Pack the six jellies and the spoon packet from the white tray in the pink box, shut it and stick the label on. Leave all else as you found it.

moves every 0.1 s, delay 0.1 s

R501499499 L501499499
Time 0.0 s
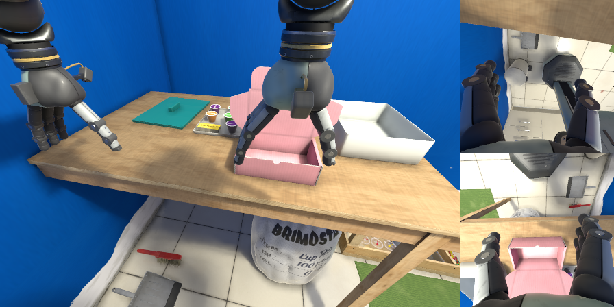C537 R521548312500600499401500517126t500425645i523574647m500574647r477574647e572479253 L419555331500600499599500483126t500576645i523426647m500426647r477426647e398485258

R501498499 L501497499
R501494499e500494501 L501493499e501494501
R501488498e501488501 L501487499e500488501
R501482498e500482502 L501482498e499482502
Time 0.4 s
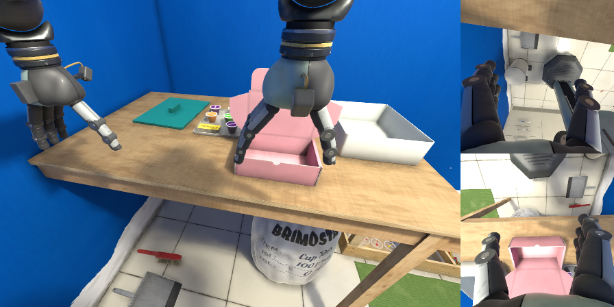C537 R521548312500600499401500517126t500425645i523574647m500574647r477574647e572480253 L419554331500600499599500483126t500576645i523426647m500426647r477426647e398486258

R501477498e499479501 L500477498e501479501
R501473499e496477499 L500472499e504476501
R501474499e496478499 L501473499e504477501
R501477499e498479500 L502477499e502478501
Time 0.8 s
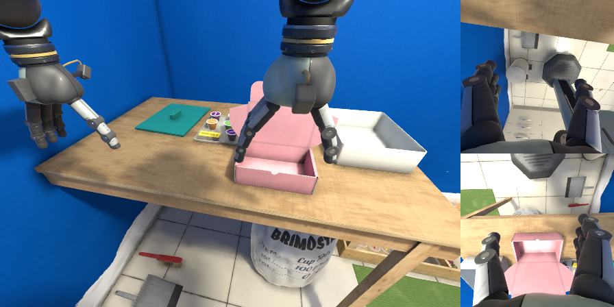C537 R521547312500600499401500517126t500425645i523574647m500574647r477574647e572480253 L419553331500600500599500484126t500576645i523426647m500426647r477426647e399486257

R500479499e500480501 L501479499e500479501
R500479499e500479501 L501479499e500479502
R501479499e500479501 L501478498e500479502
R501478498e500479501 L501478498e500479501
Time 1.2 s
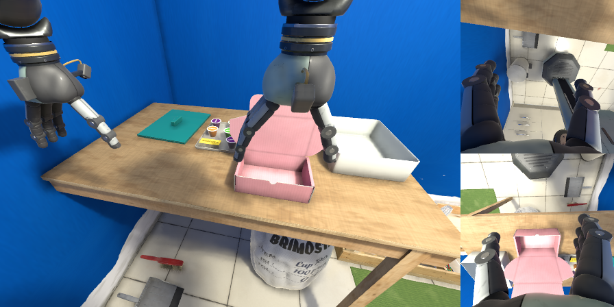C537 R521547312500600499401500517126t500425645i523574647m500574647r477574647e571480252 L419553331500600499599500483126t500576645i523426647m500426647r477426647e399485257

R501478498e500479501 L501478498e500479501
R501477499e499479500 L501477499e501478501
R501478499e499479501 L501478499e501479502
R501478499e499479501 L501478499e501479502
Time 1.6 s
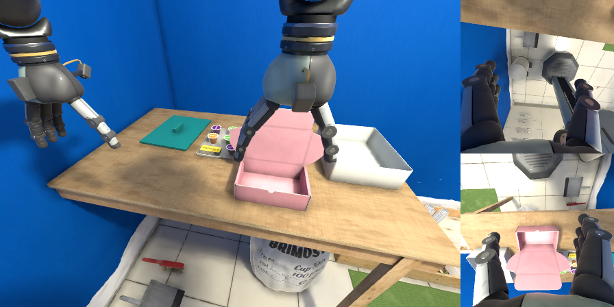C537 R521547312500600499401500517126t500425645i523574647m500574647r477574647e571480252 L419553331500600499599500483126t500576645i523426647m500426647r477426647e399485257

R501479499e500479501 L501478499e501479502
R501479498e500479501 L501478499e500479501
R501479498e500480501 L501478498e500479501
R501480498e501480502 L501480498e499480502
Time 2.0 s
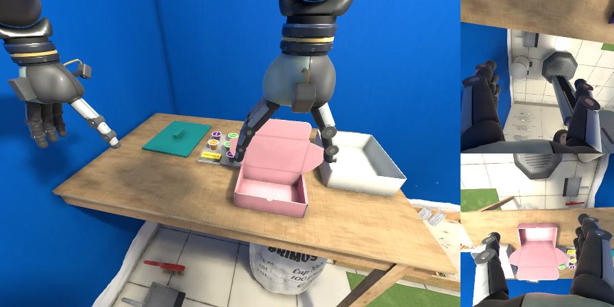C537 R521547312500600499401500517126t500425645i523574647m500574647r477574647e571480252 L419553331500600499599500483126t500576645i523426647m500426647r477426647e399485257

R501485499e504482505 L501485498e496482503
R501491499e503489504 L501491499e497489503
R501497499
hold
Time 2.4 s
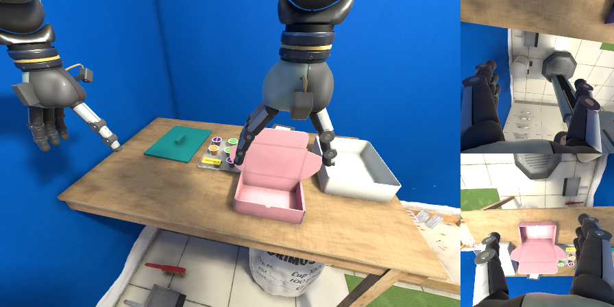C536 R521549312500600499401500517126t500425645i523574647m500574647r477574647e573479253 L419555331500600499599500483126t500576645i523426647m500426647r477426647e398485258

hold
hold
hold
B502500499
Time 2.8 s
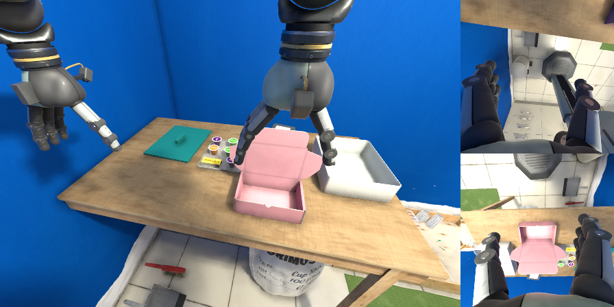C537 R521548312500600499401500517126t500425645i523574647m500574647r477574647e572479253 L419555331500600499599500483126t500576645i523426647m500426647r477426647e398485258

B509499494
B520498487
L502500502 B532496480
B542495474
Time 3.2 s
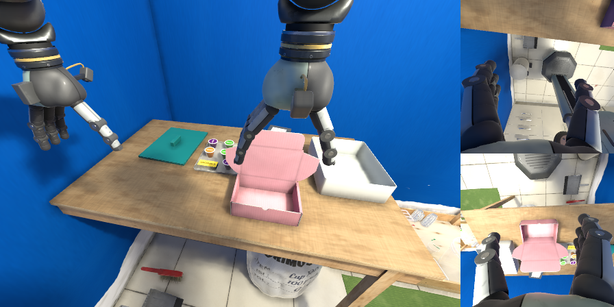C536 R521548313501600500401501517126t500425645i523574647m500574647r477574647e572479254 L420554332501600500599499483126t500576645i523426647m500426647r477426647e398485258

B549494469
B551493467
B551493467
B548493469
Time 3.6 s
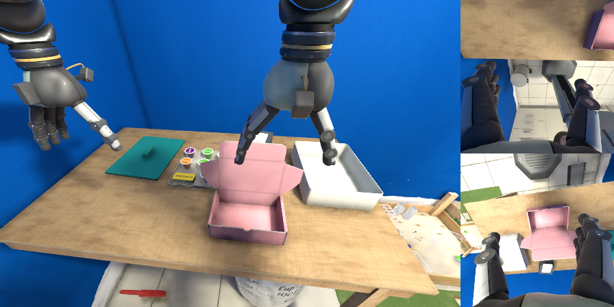C537 R521549313500600499401500517126t500425645i523574647m500574647r477574647e571479251 L419555331500600499599499483126t500576645i523426647m500426647r477426647e397485253

B542494473
B534496478
B523498485
B511499492
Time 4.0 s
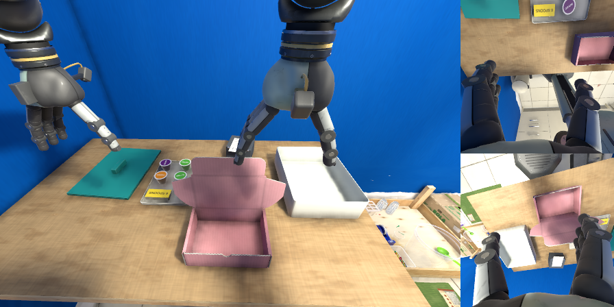C537 R521548312500600499401500517126t500425645i523574647m500574647r477574647e571479251 L419555330500600499599500483126t500576645i523426647m500426647r477426647e396485254

hold
hold
hold
hold
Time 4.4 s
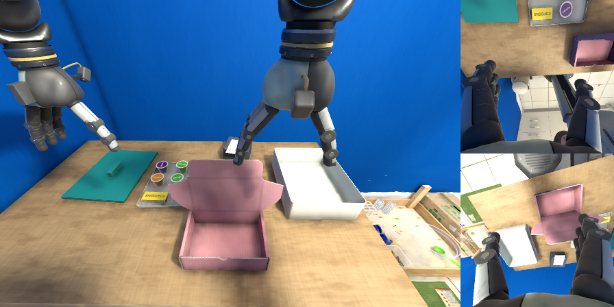C536 R521548312500600500401500517126t500425645i523574647m500574647r477574647e573479253 L419554330500600500599500483126t500576645i523426647m500426647r477426647e398485258

hold
hold
hold
hold
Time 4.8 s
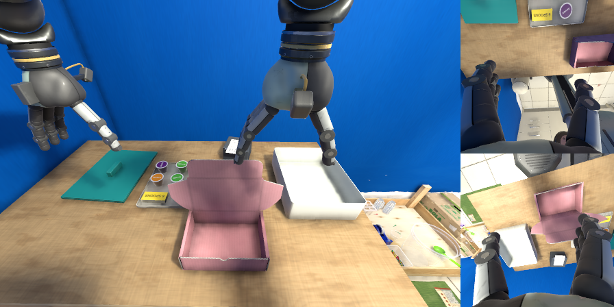C537 R521548312500600499401500517126t500425645i523574647m500574647r477574647e572479253 L419555331500600499599500483126t500576645i523426647m500426647r477426647e398485257

hold
Lt500498500i500502500m500502500r500502500
Lt500504497i500503500m500503500r500503500
Lt500491503i500514504m500508502r500514504
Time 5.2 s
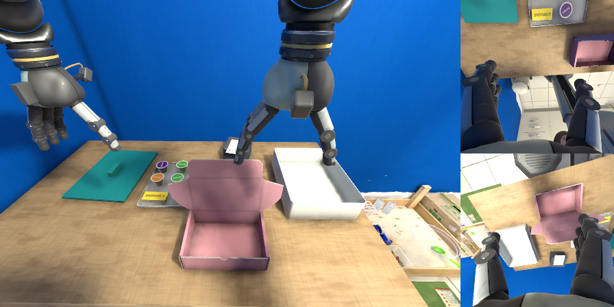C536 R521548312500600499401500517126t500425645i523574647m500574647r477574647e572479253 L419555331500600499599500483126t500575645i523427647m500427647r477427647e398485258

Lt500489504i500514504m500509503r500514504
Lt500488504i500514503m500509502r500514503
Lt500491502i500514502m500507501r500514502
Lt500493502i500514502m500505501r500514502
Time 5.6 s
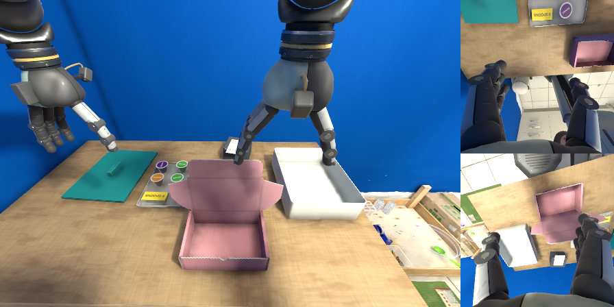C537 R521548312500600499401500517126t500425645i523574647m500574647r477574647e572479253 L419555331500600499599500483111t500566648i523443650m500437649r477443650e398485258

Lt500493501i500514501m500505500r500514501
Lt500494501i500514501m500505500r500514501
Lt500494500i500514500r500514500
Lt500494500i500514499m500504499r500514499
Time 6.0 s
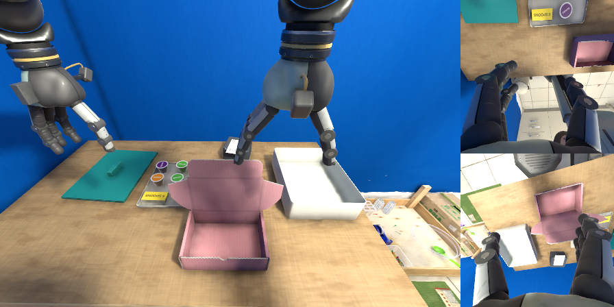C537 R521548312500600499401500517126t500425645i523574647m500574647r477574647e572479253 L419555331500600499599500483097t500559649i523460652m500444649r477460652e398485258

Lt500494500i500514499m500504500r500514499
Lt500493499i500513498m500504499r500513498
Lt500492499i500513497m500505499r500513497
L502498498t500491499i500513497r500513497
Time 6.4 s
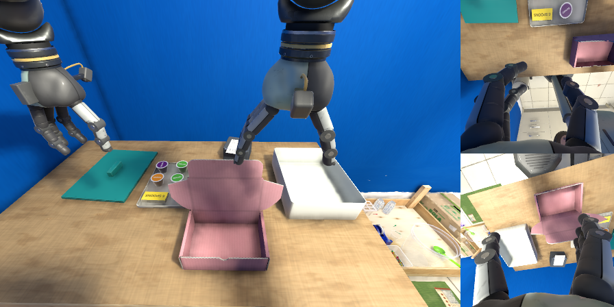C537 R521548312500600499401500517126t500425645i523574647m500574647r477574647e572479253 L419555331500600499599500483085t500551649i523476650m500449649r477476650e398485258

Lt500491498i500513496m500505499r500513496
Lt500491498i500513496m500505499r500513496
L501499498t500491498i500512495r500512495
Lt500492498i500512495m500503499r500512495
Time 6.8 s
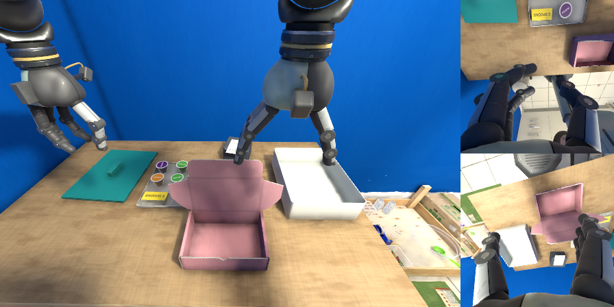C537 R521548312500600499401500517126t500425645i523574647m500574647r477574647e572479253 L419554331500600499599500483068t500541647i523492646m500455647r477492646e398485257

Li500512494r500512494
R504500500502497501500t500503500i500497500m500497500r500497500 Li500511494r500511494
R508502503504492503500t500507500i500493500m500493500r500493500 Li500509494r500509494
R515505506507486507500t500509500i500491500m500491500r500491500 Li500507495r500507495
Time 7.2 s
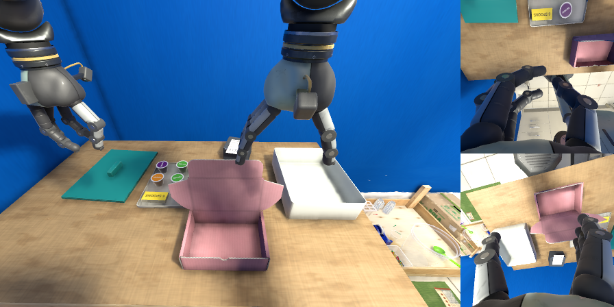C537 R522549313499600501401499513126t500427645i523571647m500571647r477571647e574479253 L419554331500600499599499483060t500535645i523506639m500457647r477506639e398485257

R522507510511480510500t500510500i500490500m500490500r500490500 Li500505495r500505495
R527508513514475511500t500509500i500490500m500490500r500490500 Li500503496r500503496
R528509514514473512500t500508499i500490499m500490499r500490499e561531497 Li500502496r500502496
R527509514514473512500t500506499i500489499m500489499r500489499 Li500502496r500502496
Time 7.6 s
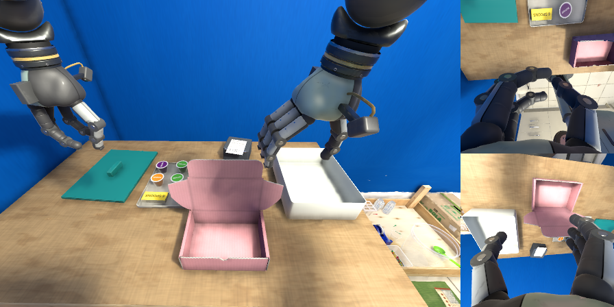C537 R530552318482597514403485480103t500438646i523559647m500559647r477559647e594485251 L419554331500600499599500483060t500534645i523512633m500457647r477512633e398485257

R527509516515473512500t500506500i500489500m500489500r500489500 Li500502496r500502496
R527509516515473512500t500507500i500489500m500489500r500489500 Li500502496r500502496
R527510515515472512500t500508499i500489500m500489500r500489500 Li500502496r500502496
R527510515515472512500t500509499i500489500m500489500r500489500 Li500502496r500502496
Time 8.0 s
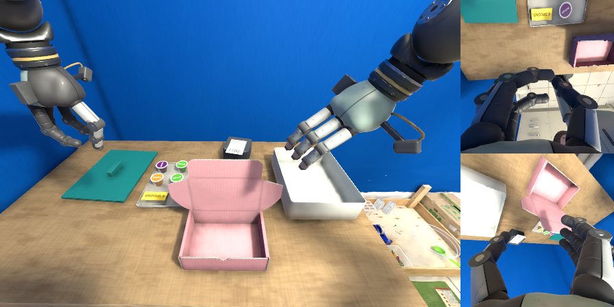C537 R541556326457588522423477440082t500445645i523545646m500545646r477545646e617501248 L419554331500600499599500483059t500534645i523515628m500457647r477515628e398485257

R528510516515472512500t500510500i500489500m500489500r500489500e526532494 Li500502496r500502496
R527510517515473512500t500510500i500488500m500488500r500488500e518526498 Li500502496r500502496
R526510517515473512500t500510500i500495500m500495500r500495500 Li500501496r500501496
R525510516515473512500t500510500i500495500m500495500r500495500 Li500501496r500501496
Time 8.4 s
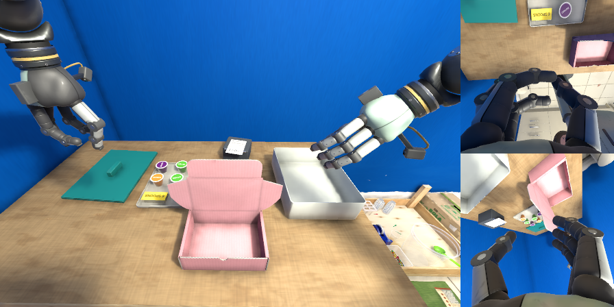C536 R552561333434573517459483410059t500455645i523532647m500532647r477532647e628515246 L419554331500600499599500483059t500534645i523517623m500457647r477517623e397485257

R524509516514474511500t500510500 Li500501496r500501496
R520508513512478509500t500503500i500499500m500499500r500499500 Li500501496r500501496
R514506509509484507500t500506499i500496499m500496499r500496499 Li500501496r500501496
R507503504505491504500t500501500i500499500m500499500r500499500
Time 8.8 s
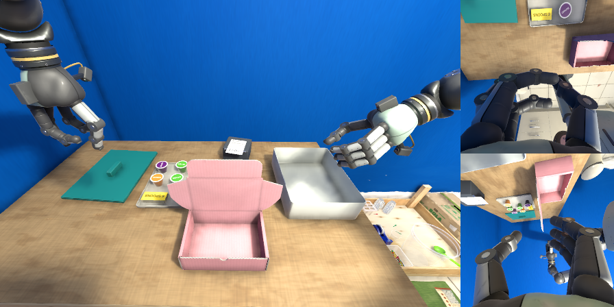C537 R562565339420559503494497400048t500464645i523529647m500529647r477529647e629521251 L419554331500600499599500483059t500534645i523518618m500457647r477518618e397485257

R503500501t500504500
R500498499501499500500t500504500i500499500m500499500r500499500
Rt500510498i500495499m500495499r500495499
Rt500502500i500501500m500501500r500501500
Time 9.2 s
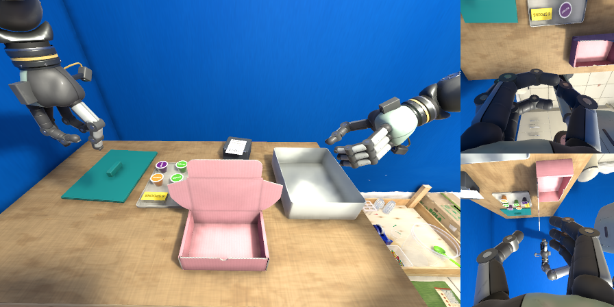C537 R563565340418557500500500400042t500468645i523528646m500528646r477528646e628522254 L419554330500600499599500483059t500534645i523518616m500457647r477518616e397485257

hold
Rt500498501i500503501m500503501r500503501 L499499499
L497498499501498500500
L495498500502496499500
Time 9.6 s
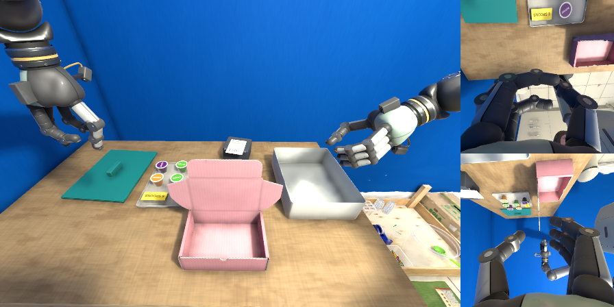C537 R563565340418557500500500400041t500470645i523529647m500529647r477529647e628522254 L419554330500600499599500484059t500534645i523518616m500457647r477518616e397485257

L493498501502495499500
L492498502503494499500
L490497502504493498500
L488497502504492498500
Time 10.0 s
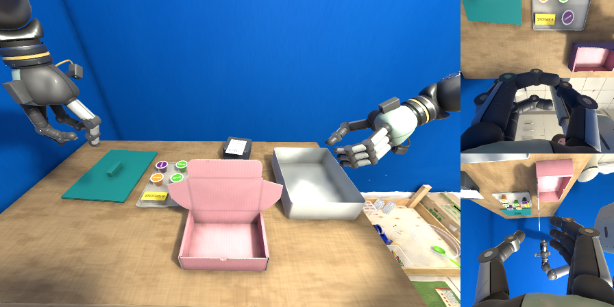C537 R563565340418557500500500400042t500469645i523529647m500529647r477529647e628522254 L416553332502600503600499492059t500534645i523518616m500457647r477518616e395486256

L486497503504490498500
L486497503505489497500
L484497504506487497500
L482497504506486496500e488508491
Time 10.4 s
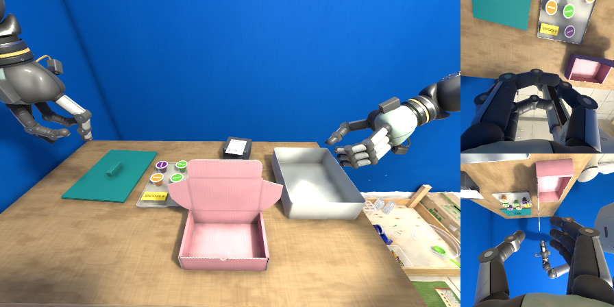C537 R563565340418557500500500400042t500469645i523529647m500529647r477529647e628522254 L410552334505599511600494507059t500534645i523518616m500457647r477518616e389489253

L481497505506485495500
L479497505506484495500
L478498506507483494500
L478499506507481493500
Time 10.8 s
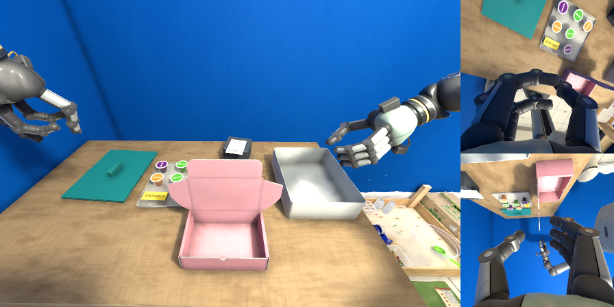C537 R563565340418557500500500400042t500469645i523529647m500529647r477529647e628522254 L402551337508597521595486529059t500534645i523518616m500457647r477518616e383494249

L478500507507481492500e482517491
L477501508507480491500e483518492
L477502508506479490500e481521493
L478504509506478489500e481524495
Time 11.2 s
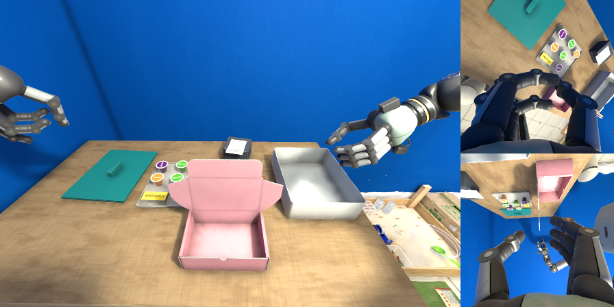C537 R563565340418557500500500400042t500469645i523529647m500529647r477529647e628521254 L392551341513593534579470553059t500534645i523518616m500457647r477518616e375502244

L479505511507477488500e481526495
L479507512506477486500
L481507513506477485500
L483509515506476484500
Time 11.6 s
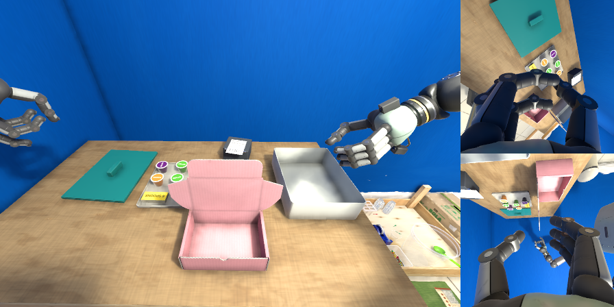C537 R563565340418557500500500400042t500469645i523529647m500529647r477529647e629522254 L383554346517587547549451572059t500534645i523518616m500457647r477518616e366514242

L486509517505476483500
L488510519504476481500
L492511521504476480500
L496511523504477479500
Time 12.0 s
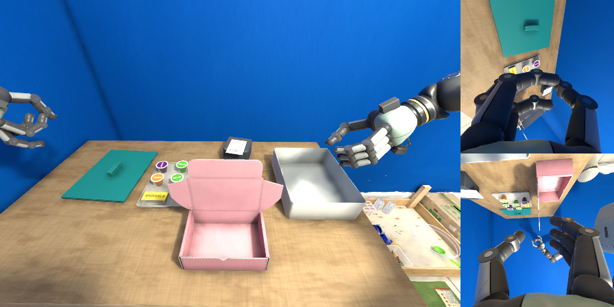C537 R563565340418557500500500400042t500469645i523529647m500529647r477529647e629522254 L377558355520578560506438579059t500534645i523518616m500457647r477518616e359529243

L500510526503477478500
L504508529503478477500
L510507531503478476500e498532523
L515504533502479475500e500535528
